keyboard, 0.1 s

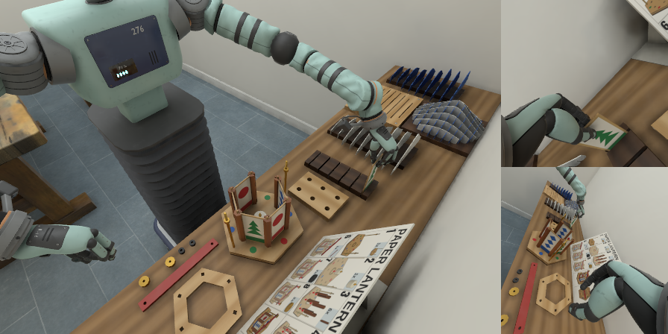R -289 399 172, 0 100 0, 100 0 8, 16, tips 13 20 104, 13 60 105, 5 36 62. L 335 553 503, 0 100 0, -72 0 69, 2, tips 13 -32 105, 17 -46 106, 4 -47 105. Base. Camera 689, -5 74 67, 100 7 0

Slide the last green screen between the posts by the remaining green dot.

L> r3 x1 thumb 0 4 0 index 0 -2 0 middle 0 1 0
